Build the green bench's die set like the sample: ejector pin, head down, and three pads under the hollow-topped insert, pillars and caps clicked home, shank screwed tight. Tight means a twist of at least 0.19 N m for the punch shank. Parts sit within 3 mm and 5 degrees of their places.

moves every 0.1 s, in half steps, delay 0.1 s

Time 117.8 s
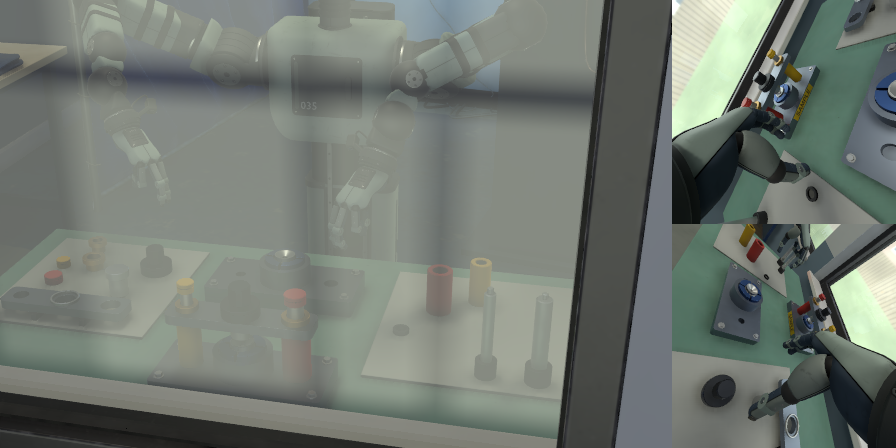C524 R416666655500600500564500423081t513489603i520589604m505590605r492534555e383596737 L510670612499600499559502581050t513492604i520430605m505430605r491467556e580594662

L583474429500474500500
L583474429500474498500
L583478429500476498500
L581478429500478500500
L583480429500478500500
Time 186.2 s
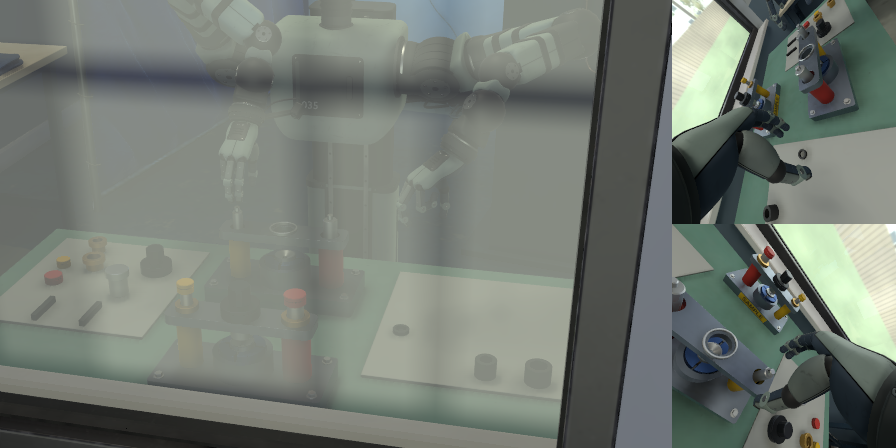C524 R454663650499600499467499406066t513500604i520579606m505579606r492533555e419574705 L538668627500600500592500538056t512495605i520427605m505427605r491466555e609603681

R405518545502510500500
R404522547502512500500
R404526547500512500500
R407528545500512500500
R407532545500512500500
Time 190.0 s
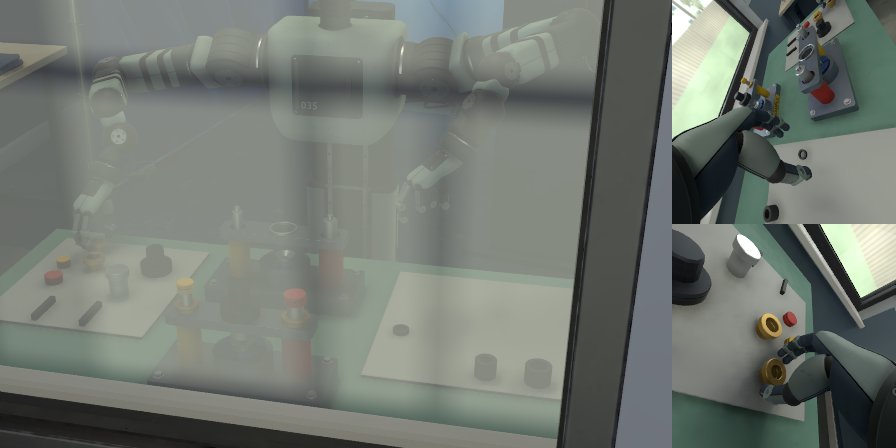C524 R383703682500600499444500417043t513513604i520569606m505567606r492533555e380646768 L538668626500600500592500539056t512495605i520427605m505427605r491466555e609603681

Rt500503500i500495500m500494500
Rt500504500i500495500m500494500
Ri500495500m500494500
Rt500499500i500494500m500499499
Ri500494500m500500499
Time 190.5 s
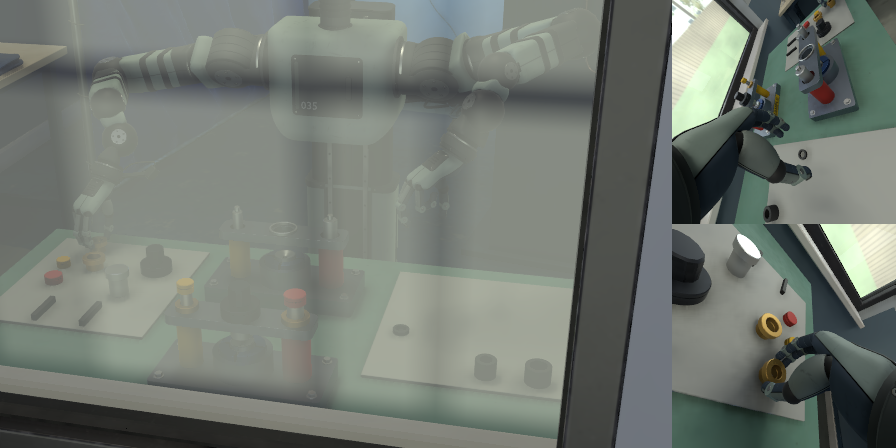C524 R383703682500600499444500417033t513515605i520561606m505560606r492533555e380646768 L538668626500600500592500539056t512495605i520427605m505427605r491466555e609603681

Ri500494500
Rt500505499i500498499m500497499
Rt501511499i500497499m500495499r500501498
Rm500495499r500500497
Rt501511498i499496499m500495499
R500498500t501511498i499495499r500500498
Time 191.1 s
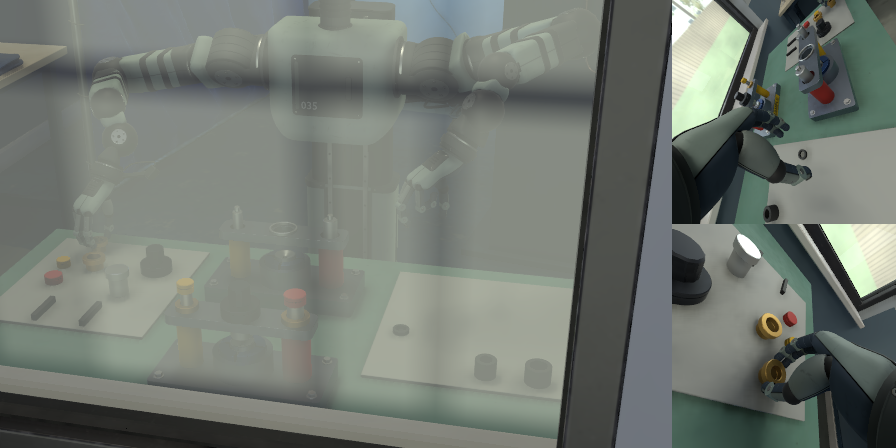C524 R383703682500600499444500417031t513516604i520559605m505559605r492534553e380646768 L538668627500600500592500539056t512495605i520427605m505427605r491466555e609603681

R500486500r500500498
R504472499500498500500m500494498r500500498
R521460493500490500500r500500498
R539450483500484500500t500511498r500500498
R559444472500478500500t501513497i499494498m499493498r500501498
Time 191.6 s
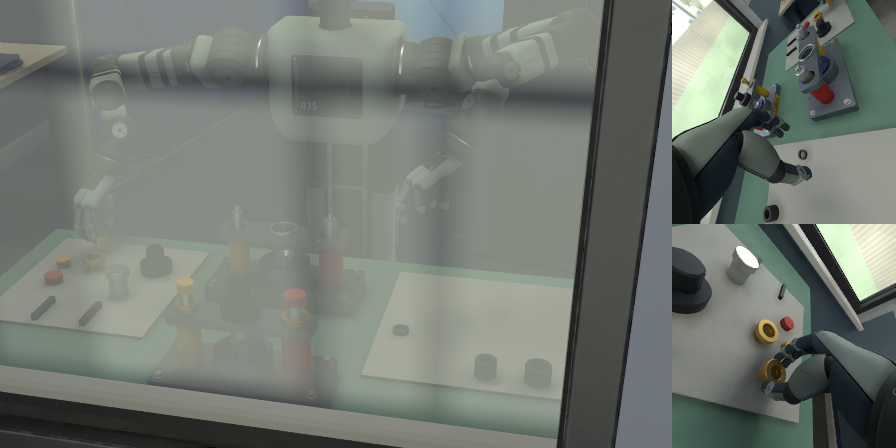C524 R386697681500600499448500414030t513516604i520559605m506559605r492534550e377641764 L538668627500600500592500539056t512495605i520427605m505427605r491466555e609603681

R570442464500470500500t501515497i499493498r500501498
R576444463500466500500m500492498
R574446464500466500500r500501499
R572452466500464498500
R571454468500464498500
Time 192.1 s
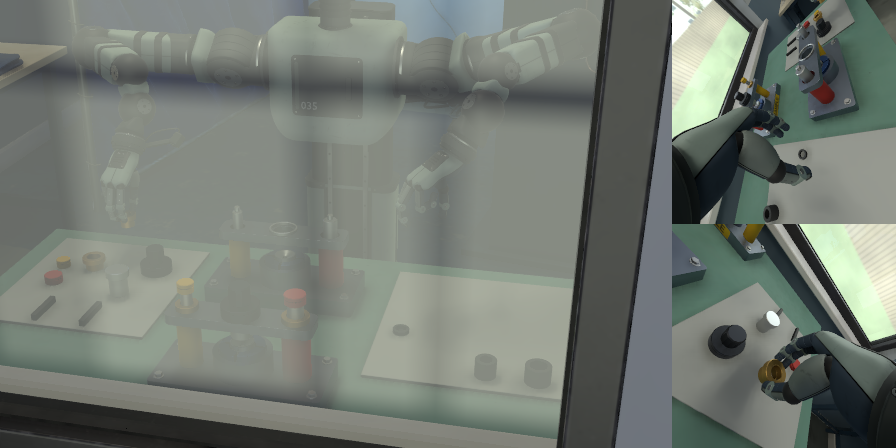C524 R402684672500600500471500404030t513516604i520559605m505559605r492535548e375623751 L538668626500600500592500539056t512495605i520427605m505427605r491466555e609603681

R569456468500464500500
R569458468500466500500
R570458466500466498500
R570460466500464498500
R572460464500464500500
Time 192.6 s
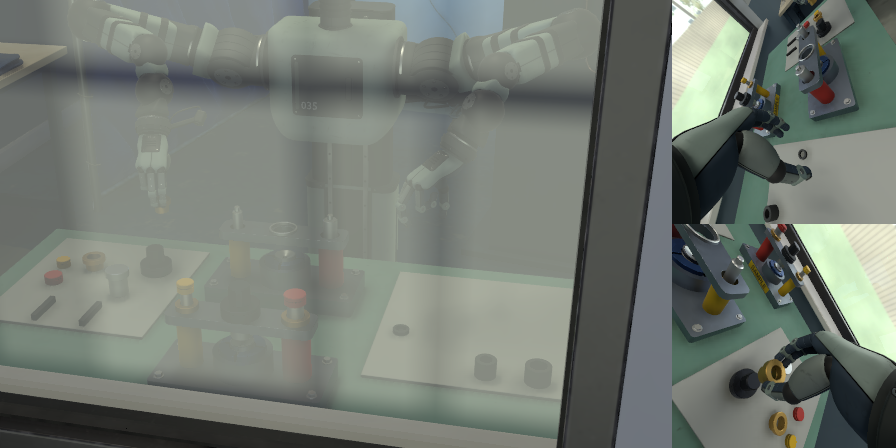C524 R421672663500600500504500400030t513516604i520559605m506559605r492536547e379606738 L538668626500600500592500539056t512495605i520427605m505427605r491466555e609603681

R576458463498464500500
R580458461498466500500
R580460461500470500500
R580464463500474498500
R574472464500480498500
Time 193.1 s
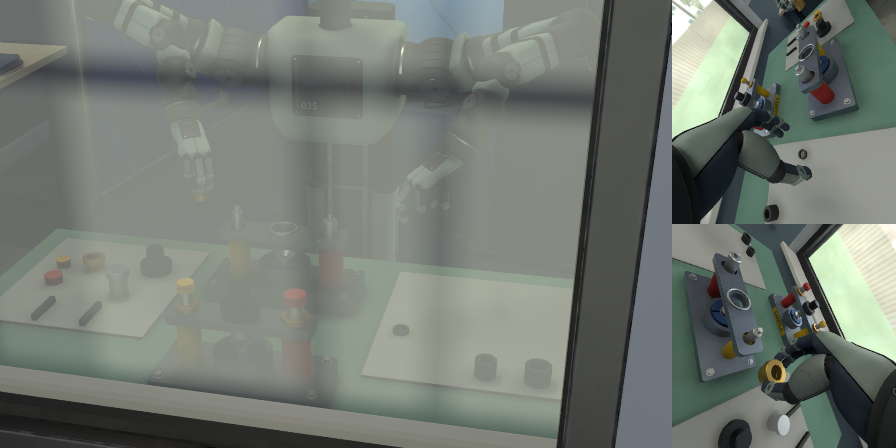C524 R442662652499600500535500406030t513516604i520559605m506559605r492536547e388592723 L538668626500600500592500539056t512495605i520427605m505427605r491466555e609603681

R559486472500488500500
R543498480e528494458
R524508489
R506514499
R497512504
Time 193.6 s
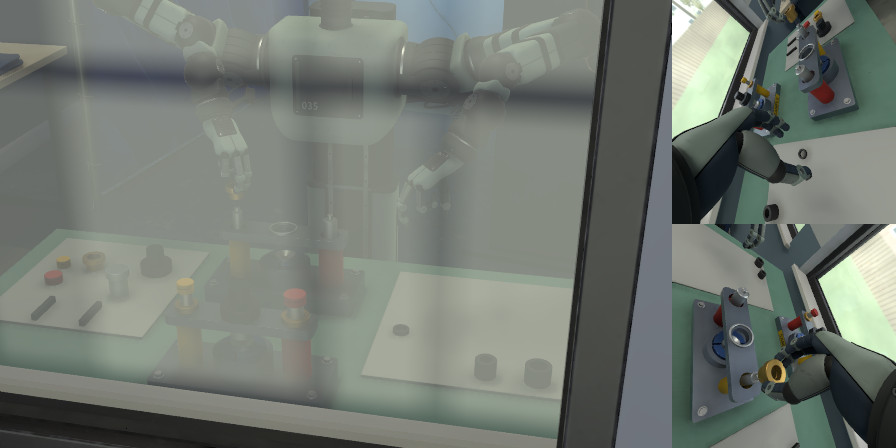C524 R457660644499600501544501410030t513516604i520559605m506559605r492536547e397588711 L538668626500600500592500539056t512495605i520427605m505427605r491466555e609603681

R497506504498500498500
hold
hold
hold
hold
hold
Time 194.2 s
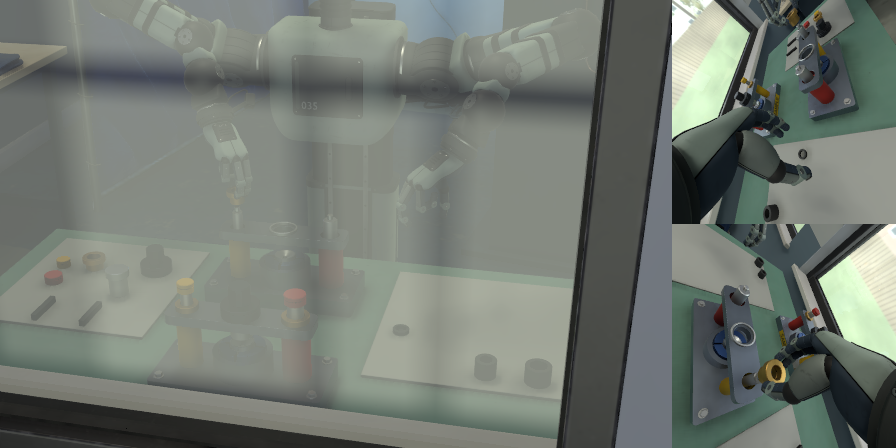C524 R457661645500600500544500410030t513516604i520559605m506559605r492536547e397589711 L538668626500600500592500539056t512495605i520427605m505427605r491466555e609603681

R497500504m499492497r500501499
hold
hold
hold
R500498502497500504500
R499500504495500509500
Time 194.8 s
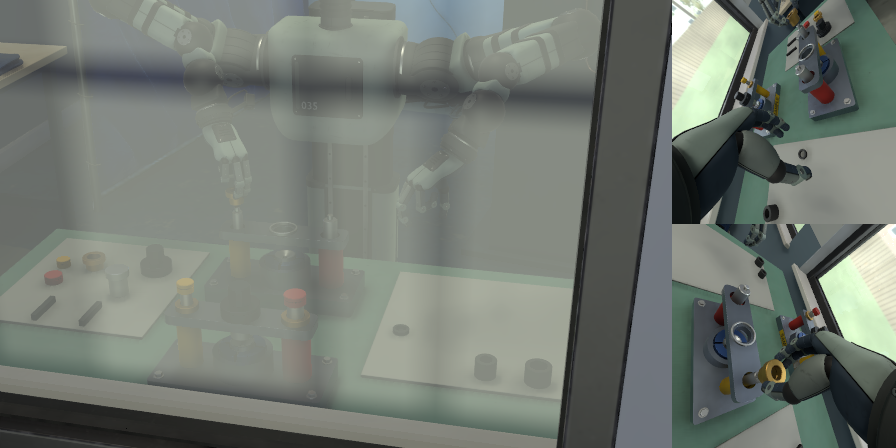C524 R456661645499600499544500410030t513516604i520559605m505559605r492537546e397589711 L538668626500600500592500539056t512495605i520427605m505427605r491466555e609603681

R501504504495500509500
R502506502
R500508502
R498510502
R497510504t500515497
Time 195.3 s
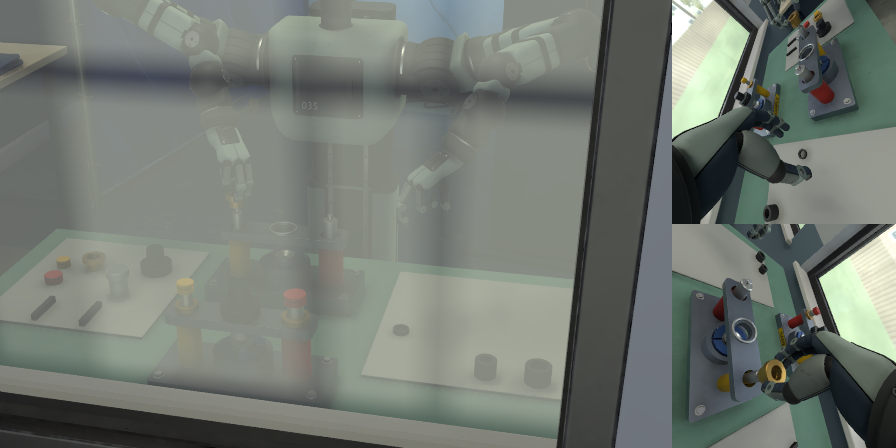C524 R456664645495600497544500410030t513516604i520559605m505559605r492537546e398589709 L538668626500600500592500539056t512495605i520427605m505427605r491466555e609603681

R499510504
R501510504
R500510502
R500508502
R497510504
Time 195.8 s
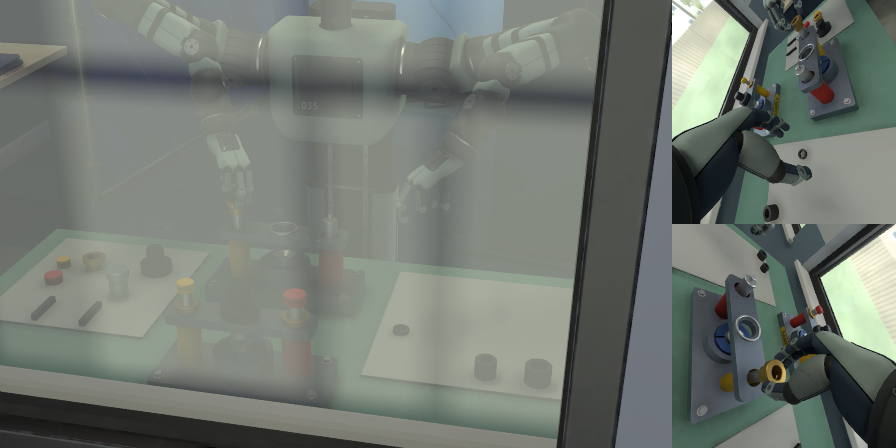C524 R456667645495600497544500410030t513516604i520559605m505559605r492537546e398590708 L538668626500600500592500539056t512495605i520427605m505427605r491466555e609603681

R497510504
R497510504
R499510504
R499510504
R498510502
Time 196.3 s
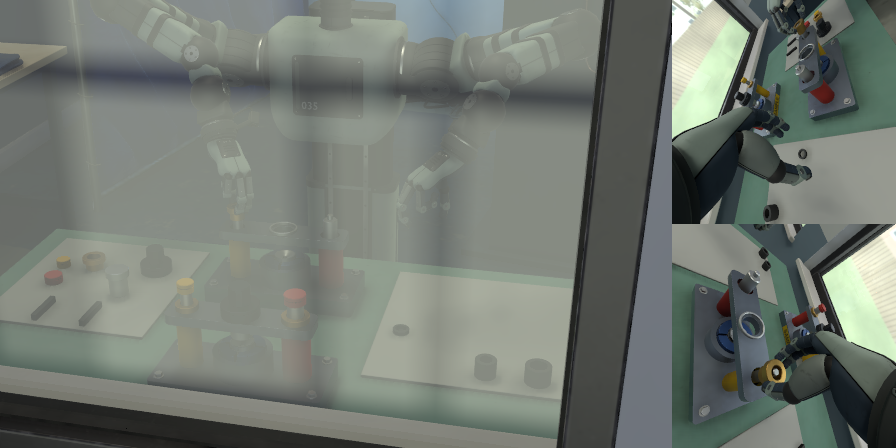C524 R456670645495600497544500410030t513517604i520559605m505559605r492537546e398591707 L538668626500600500592500539056t512495605i520427605m505427605r491466555e609603681

R498510502
R499510504
R499510504
R497510504
R497510504
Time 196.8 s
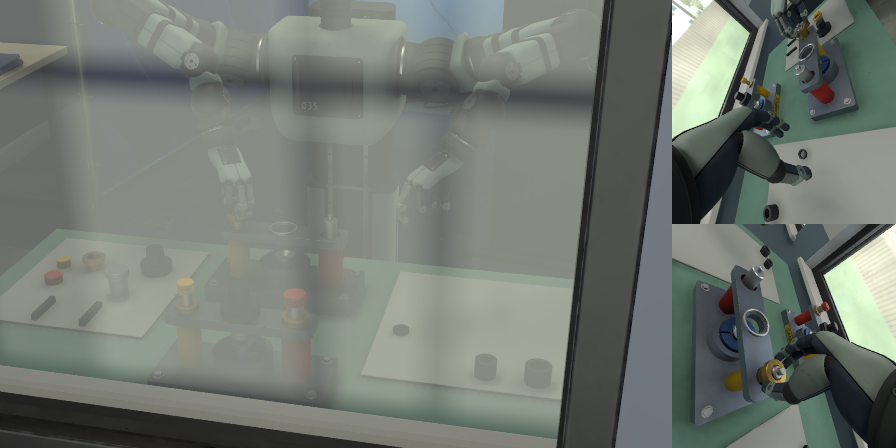C524 R456673645495600497544500410030t513517604i520559605m505559605r492537546e398593705 L538668626500600500592500539056t512495605i520427605m505427605r491466555e609603681

R497510504
R497510504
R498510502t499515497m501491497
R500510502
R499508504
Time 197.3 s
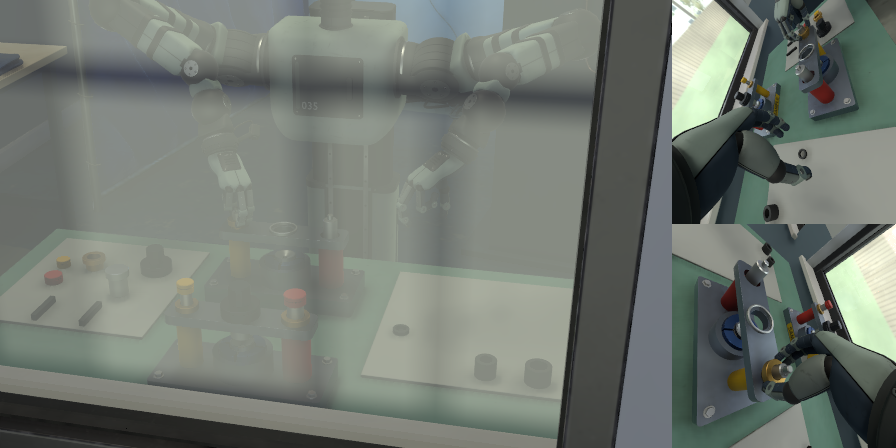C524 R456676645495600497544500410030t512517604i520559605m506559605r492537546e398594704 L538668626500600500592500539056t512495605i520427605m505427605r491466555e609603681

R497506504
hold
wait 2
Rt501508499i500497500m500495499
R497498504t500499500i500499500m500499500
R497494504i500501500m500501500
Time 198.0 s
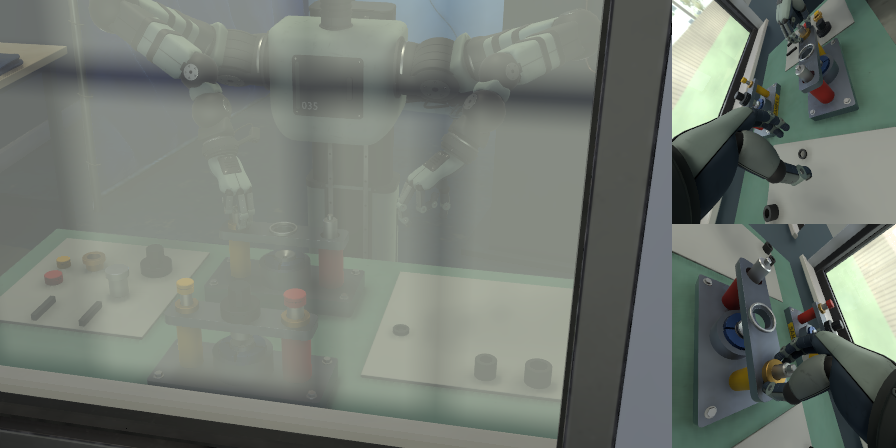C524 R456677645495600497544500410031t512516604i520559605m506560605r492537546e398595704 L538668626500600500592500539056t512495605i520427605m505427605r491466555e609603681

R500492502
R500482502t500499500i499501500m500500499
R500468502m500501500
R499450504t500495500i500505500m500506500r500499502
R493440505500502500500t500493500i500509500m500509500r500499504
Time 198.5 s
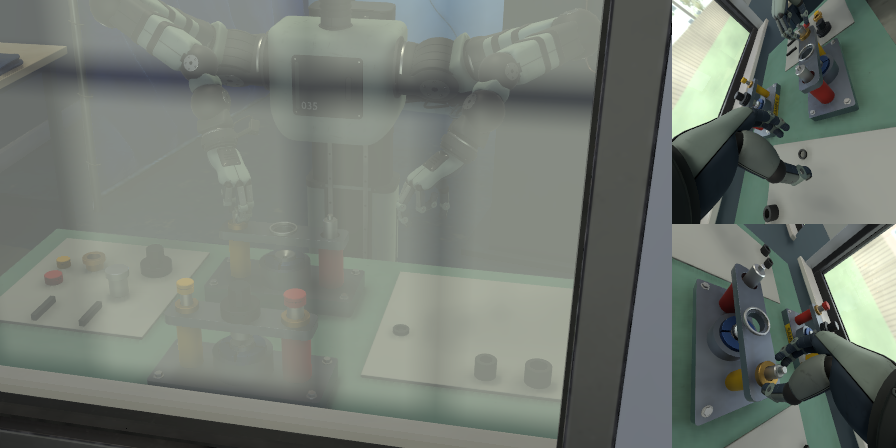C524 R456670645495600497544499410036t512514604i520562605m506563605r492536547e398591707 L538668626500600500592500538056t512495605i520427605m505427605r491466555e609603681

R460456512500510500500t501490500i500511500m499511500r500499504e478494539
R426482522500516500500t501490500i500511500m499511500r500499505
R407508527500522498500t500491500i500509500m500509500r500499504
R403522528500526498500t500495500i500506500r500499504
R405528529500528498500
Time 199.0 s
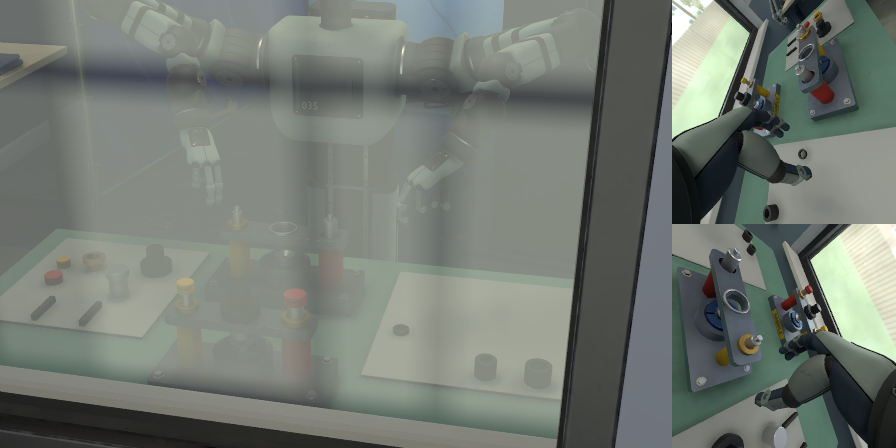C524 R441666649496600498532499405063t512501605i520577606m505577605r492534553e391592718 L538668626500600500592500538056t512495605i520427605m505427605r491466555e609603681

R407530527500528498500m500501500
R407534527502530498500
R409536527502532498500
R409538527500532500500
R409540525500532500500
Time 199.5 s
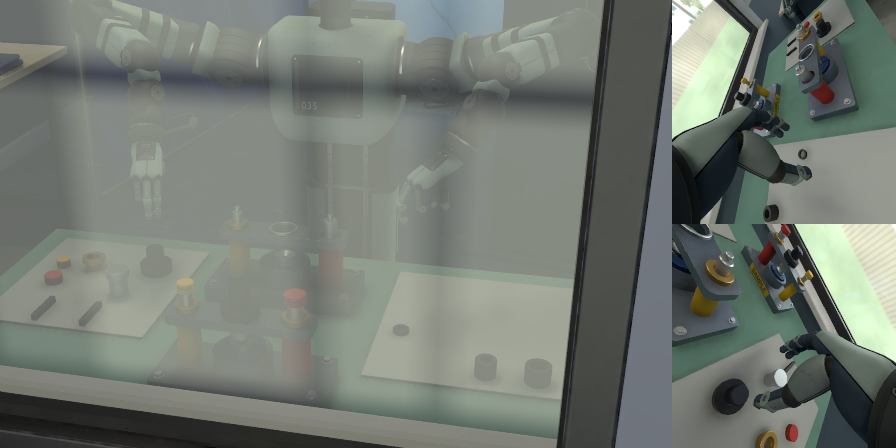C524 R413676656498600500501500400066t512500605i520578606m506578605r492534555e378607736 L538668626500600500592500539056t512495605i520427605m505427605r491466555e609603681

R411542526500530498500
R413542526500526498500
R419544527500522500500
R430542522500518500500
R445538518500512500500
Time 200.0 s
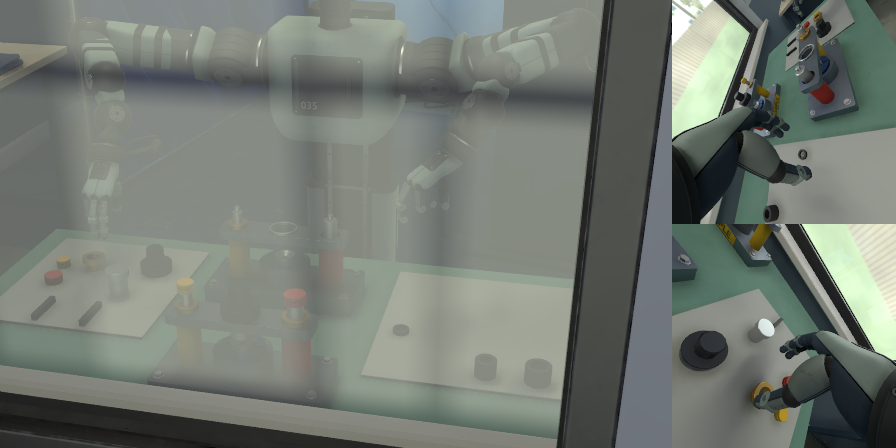C524 R391688663500600500479500402066t512500605i520578606m506578605r492534555e375622749 L538668627500600500592500539056t512495605i520427605m505427605r491466555e609603681

R460534512
R477526509
R489518505
R497512504
R502506502
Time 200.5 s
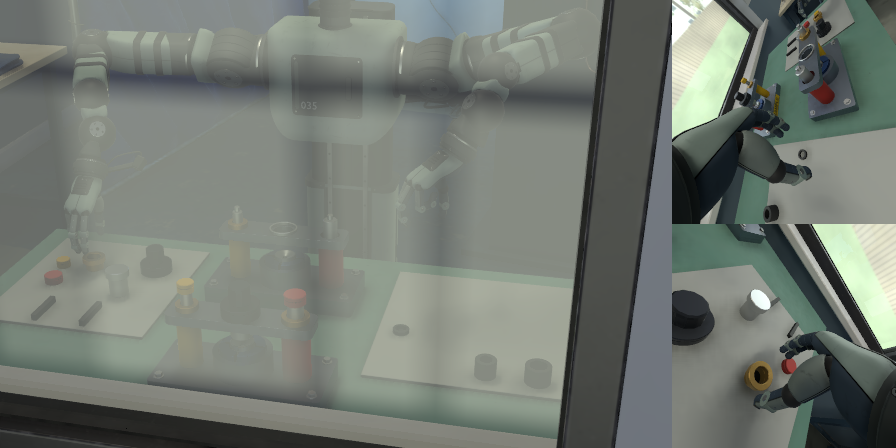C524 R384695664500600500477500403066t512500605i520578606m506578605r492534555e375627753 L538668626500600500592500539056t512495605i520427605m505427605r491466555e609603681

hold
hold
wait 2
R502498500
R504498501
hold
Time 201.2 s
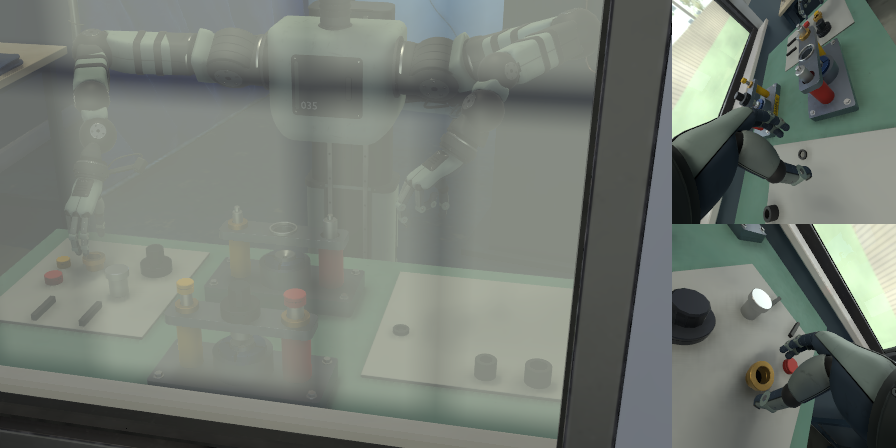C524 R385696664500600500477500403066t512500605i520578606m506578605r492534555e375627752 L538668626500600500592500539056t512495605i520427605m505427605r491466555e609603681

R502498502
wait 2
R500510502498502500500t500503500i500498500m500497500
R499520504t500505500i500496500m500495500
R499524504
R502522502498500500500t500505500i500496500m500495500
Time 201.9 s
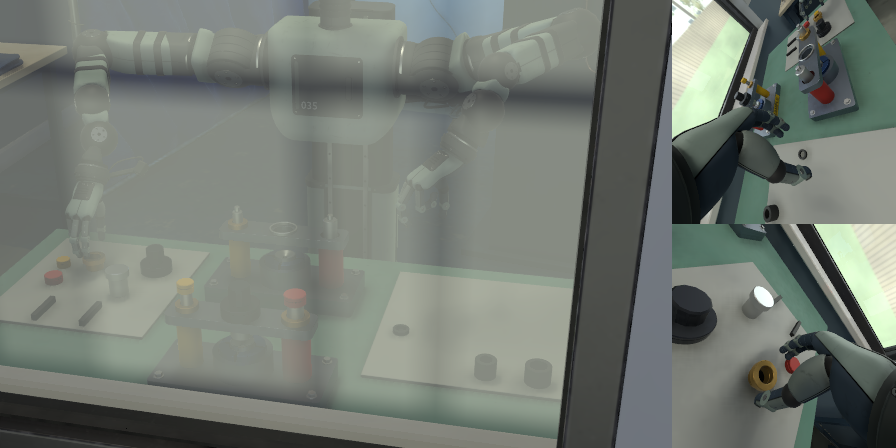C524 R385698664500600500476500403061t513502605i520576606m506576605r492534555e375627752 L538668626500600500592500539056t512495605i520427605m505427605r491466555e609603681

R502520502t500504500i500496500m500495500
R500514502t500504500i500496500m500495500
R500510502t500504500i500496500m500495500
R502506502t500504500i500496500m500495500
Rt500504500i500496500m500495500
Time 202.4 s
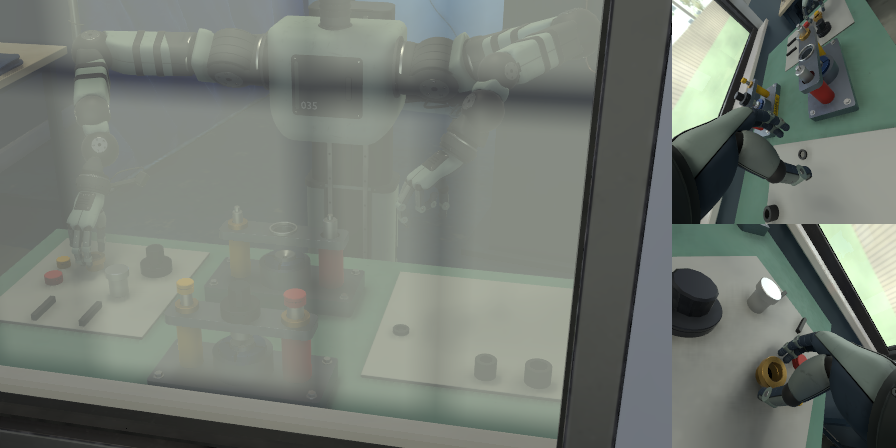C524 R385703664500600499476499403048t513508605i520570606m506568605r492534555e375628752 L538668626500600500592500539056t512495605i520427605m505427605r491466555e609603681

Rt500504500i500495500m500495500
Rt500504500i500495500m500497500
Rt500499500i500495500m500501500
Ri500494500m500501500
Rt500504499i500498499m500497499
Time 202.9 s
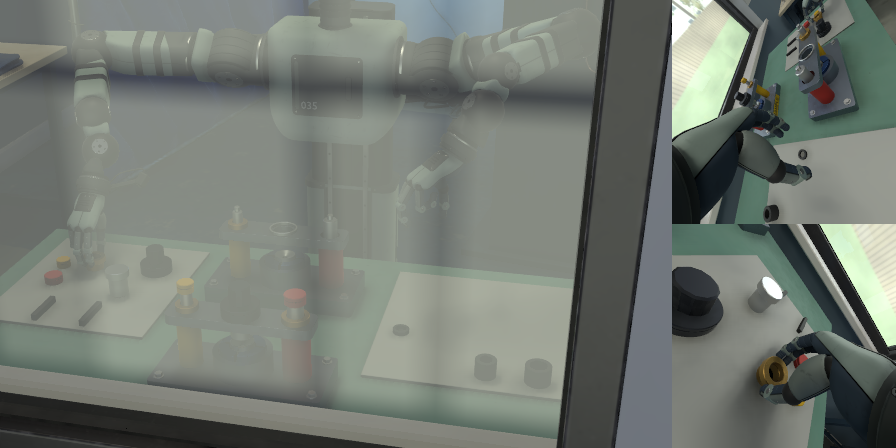C524 R385703664500600499476499403040t513511605i520563606m506565606r492534555e375627751 L538668626500600500592500539056t512495605i520427605m505427605r491466555e609603681

Rt501512499i500497499m500494499r500500499
Rr500500497
R500496502t501510499
R500486502t500510499i499495500m499495499r500500498
R502470500t500511498i499495499m499494498r500500498
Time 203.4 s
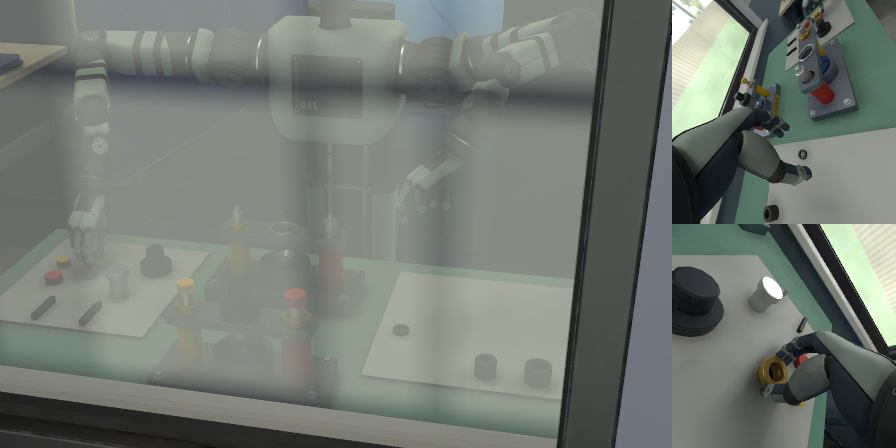C524 R385703664500600499476499403038t513513605i520563605m506564606r492534553e375628751 L538668627500600500592500539056t512495605i520427605m505427605r491466555e609603681

R512450498500496500500t501512498i499493499m500492498r500500498
R523434495500492500500t501513498r500500498
R542426492500490500500t501515498i499493499m500492498r500500498
R559422486500488500500t501517497i499492499m500491498r500501498
R571426482500484500500r500501498e504444458
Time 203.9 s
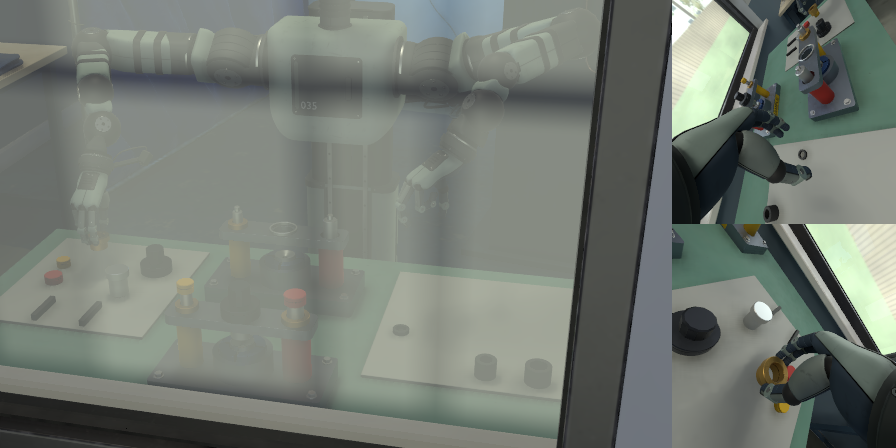C524 R390690663501600499480499402037t513513604i520563605m505563605r492534550e375625752 L538668627500600500592500539056t512495605i520427605m505427605r491466555e609603681

R580434481500484500500
R586442480502484500500r500501499
R588444478500482500500r500501499
R590448477500480500500
R592454479500480500500
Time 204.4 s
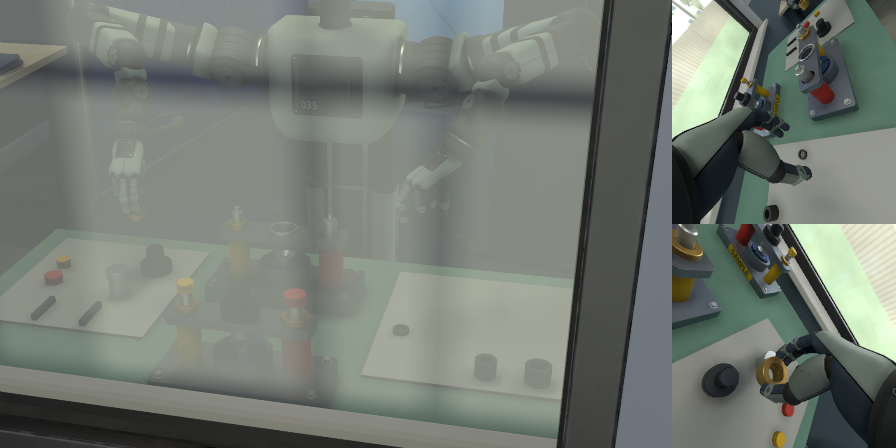C524 R411673657500600499495499400037t513513605i520563606m506563606r492536547e378608739 L538668626500600500592500539056t512495605i520427605m505427605r491466555e609603681

R592458479500480500500
R592460477500480498500
R594460477500480498500e545454442
R594464477500480500500e549460442
R596468478500480500500
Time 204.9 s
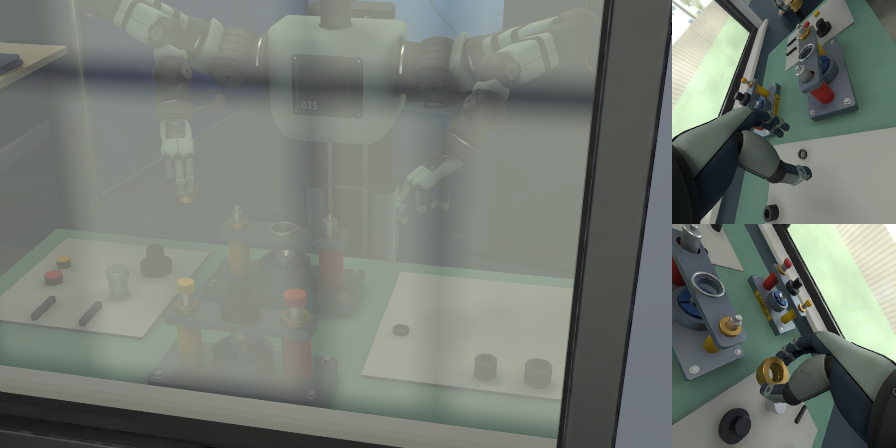C524 R436661651500600500514500401037t513513605i520563606m506563606r492536547e389591724 L538668626500600500592500539056t512495605i520427605m505427605r491466555e609603681

R596468476500482500500
R596470476498482498500
R598476478500482498500
R596480478500484500500
R596482476500484500500e566488447
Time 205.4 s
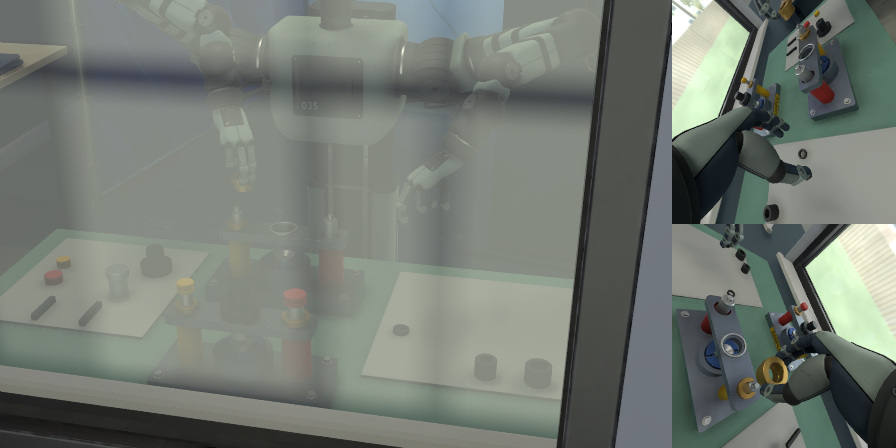C524 R465654643500600501532501405037t513513605i520563606m506563606r492536547e409580707 L538668626500600500592500539056t512495605i520427605m505427605r491466555e609603681

R598488476498484498500e566496447
R598496476498486498500e572498450
R590506479500490500500e573504454
R579516483500494500500e567512457
R556526490
